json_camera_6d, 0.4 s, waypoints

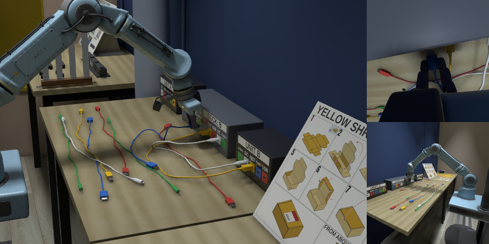R 27 1 1703, 24 89 39, 34 30 -89, 19. Base. Camera 608, 0 -95 -32
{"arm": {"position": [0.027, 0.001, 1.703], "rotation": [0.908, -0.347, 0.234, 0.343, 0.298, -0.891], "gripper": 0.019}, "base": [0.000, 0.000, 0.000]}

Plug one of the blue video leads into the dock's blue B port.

{"arm": {"position": [0.032, 0.012, 1.708], "rotation": [0.903, -0.358, 0.237, 0.352, 0.299, -0.887], "gripper": 0.000}, "base": [0.000, 0.000, 0.000]}
